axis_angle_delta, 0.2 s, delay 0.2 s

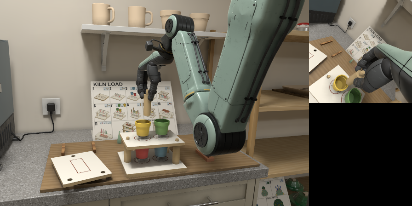R 391 -368 271, 4 -3 -100, 72 -69 5, 17, tips 20 38 149, 31 75 150, 8 74 150, -14 52 68. Base. Camera 176 491 426, 21 -96 -20, -97 -22 4

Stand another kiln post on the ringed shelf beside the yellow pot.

position: 5.2 4.0 -2.8; rotation: 0.14 -0.18 0.97 1.9; gripper: 0.2; thumb: 0.2 1.3 -0.4; index: -0.1 -0.7 -0.2; middle: 0.0 -0.6 -0.3; ring: 0.0 0.0 0.0
base: 0.0 0.0 0.0
